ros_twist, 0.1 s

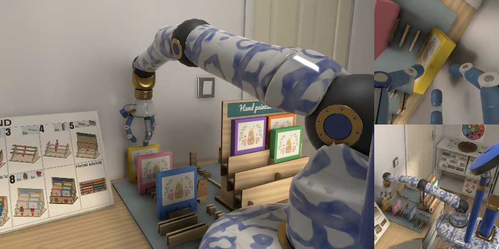R 741 41 159, 18 0 -98, 98 0 18, 42, tips 0 -29 146, 25 14 147, -25 15 147. Base. Camera -114 326 382, 86 -47 -19, -48 -88 -1

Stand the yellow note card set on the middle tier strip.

twist: {linear: {x: 0.004, y: 0.000, z: -0.042}, angular: {x: 0.00, y: 0.00, z: 0.00}}
gripper: {position: 0.042}
thumb: {thumb_x: 0.000, thumb_y: 0.000, thumb_z: 0.000}
index: {index_x: 0.000, index_y: 0.000, index_z: 0.000}
middle: {middle_x: 0.000, middle_y: 0.000, middle_z: 0.000}
cmd_vel: {linear: {x: 0.000, y: 0.000}, angular: {z: 0.00}}
